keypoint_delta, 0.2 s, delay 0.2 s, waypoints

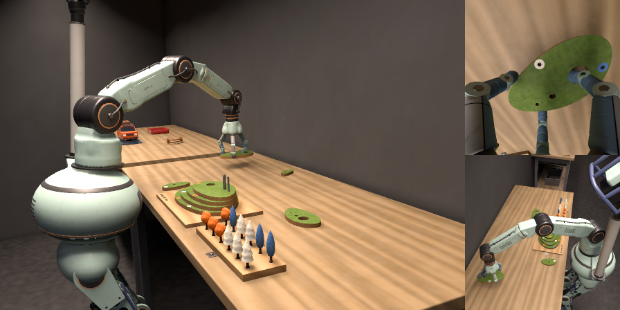R -10 349 1856, 0 100 0, 88 0 -48, 88, tips 0 -52 146, 45 26 147, -45 26 147. Base. Camera 397, -1 19 98, 100 4 0

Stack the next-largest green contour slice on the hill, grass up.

R491430421504500476492500520t500509499i488493499m512493499
